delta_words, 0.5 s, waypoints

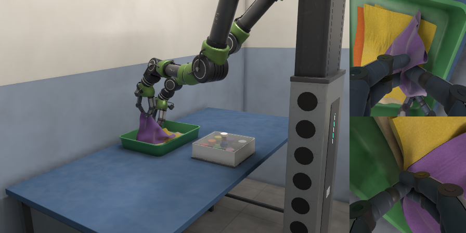R -112 492 1676, -22 93 -28, 66 -6 -74, 0, tips 0 -4 145, 12 -2 146, -12 4 147. L -147 392 1537, -4 100 3, -86 -5 50, 0, tips 0 6 143, 12 -6 145, -12 -6 145. Base. Camera 555, -1 26 97, 100 3 0

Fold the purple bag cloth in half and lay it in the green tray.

R right 0 open 26t500479500i500527502m500519500 L right 0 tipaway 0t500483490i500514493m500514493 B500500500
